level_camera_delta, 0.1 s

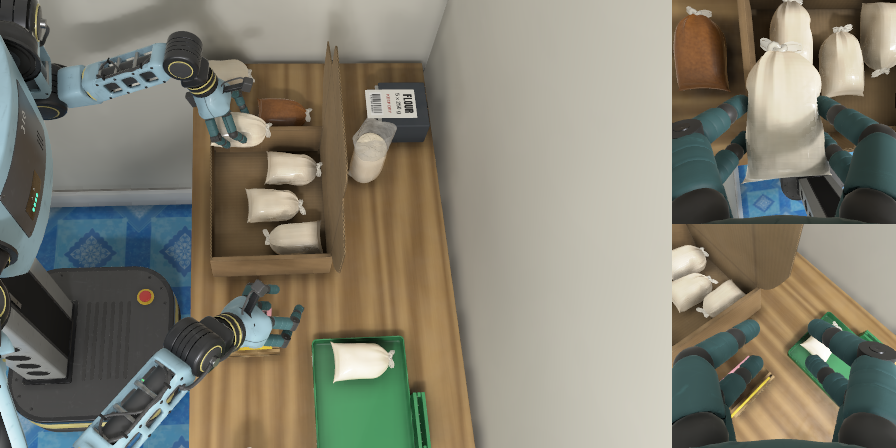R 11 1202 371, 57 67 48, 74 -15 -66, 39, tips 18 -28 131, 19 28 131, -19 28 131, -19 -28 131. L -94 1308 791, 40 91 -11, -1 -11 -99, 51, tips 18 32 131, 19 -36 131, -19 -36 131, -19 36 131. Base. Camera 1465, 8 91 40, 100 -9 0

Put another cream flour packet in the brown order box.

R500500500500500500501t500500500i500500500m500500500 L520499438499500503486t500496499i500509499m500510499r500492499
